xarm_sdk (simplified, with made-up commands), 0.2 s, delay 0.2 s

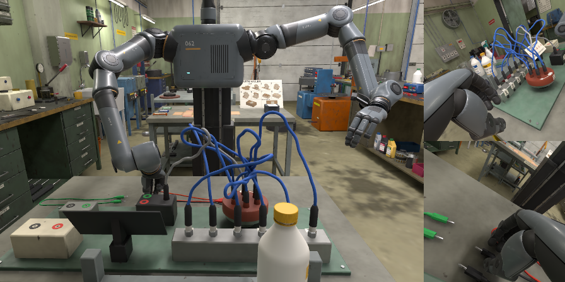R 413 -182 16, 0 -12 -99, -100 3 0, 21, tips 17 28 123, 25 66 124, 6 65 123, -13 40 67. L 419 470 222, 17 -39 -90, -82 45 -35, 24, tips 16 -27 124, 25 -67 125, 6 -67 125, -13 -41 66. Base. Camera 1281 107 473, -96 -8 -28, -8 100 -1
right.set_servo_cartesian([412.8, -181.5, 16.0, -180.0, -6.8, -91.9])
right.set_gripper_position(182)
right.move_thumb(16.8, 28.1, 123.3)
right.move_index(25.2, 65.5, 124.3)
right.move_middle(5.6, 64.7, 123.3)
right.move_ring(-13.1, 40.4, 66.7)
left.set_servo_cartesian([419.2, 470.3, 222.1, -159.0, -14.3, -123.9])
left.set_gripper_position(210)
left.move_thumb(16.2, -26.7, 123.6)
left.move_index(25.3, -67.0, 124.6)
left.move_middle(5.6, -67.0, 124.6)
left.move_ring(-13.2, -40.7, 66.2)
base.move(0.0, 0.0, 0.0)

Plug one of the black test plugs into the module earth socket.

right.set_servo_cartesian([413.9, -181.8, 13.0, -179.6, -6.9, -92.0])
right.set_gripper_position(21)
right.move_thumb(18.0, 41.7, 120.1)
right.move_index(25.2, 59.3, 123.3)
right.move_middle(5.6, 61.2, 122.7)
right.move_ring(-13.1, 40.4, 63.0)
left.set_servo_cartesian([419.9, 469.8, 222.1, -159.1, -14.3, -123.9])
left.set_gripper_position(209)
left.move_thumb(16.3, -26.6, 123.6)
left.move_index(25.2, -67.0, 124.6)
left.move_middle(5.6, -66.2, 124.7)
left.move_ring(-13.3, -41.0, 65.4)
